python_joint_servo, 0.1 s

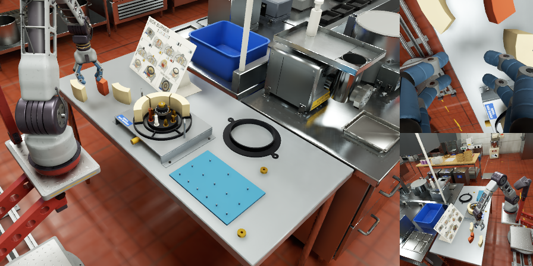R joints -47 27 115 0 38 64, 606 360 150, 0 0 -100, 96 -29 0, 47, tips 18 -31 146, 18 32 146, -18 32 146, -18 -31 146. Torso joints 432. Base. Camera 31 -988 1012, 52 55 -65, 74 -67 3
arm.servo_j([-0.824, 0.470, 2.005, -0.005, 0.669, 1.122])
arm.gripper.move(0.047)
arm.move_thumb(0.018, -0.031, 0.146)
arm.move_index(0.018, 0.032, 0.146)
arm.move_middle(-0.018, 0.032, 0.146)
arm.move_ring(-0.018, -0.031, 0.146)
torso.move(0.432)
base.move(0.000, 0.000, 0.000)

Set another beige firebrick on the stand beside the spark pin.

arm.servo_j([-0.919, 0.541, 1.908, 0.007, 0.695, 1.055])
arm.gripper.move(0.046)
arm.move_index(0.018, 0.031, 0.146)
arm.move_middle(-0.018, 0.031, 0.146)
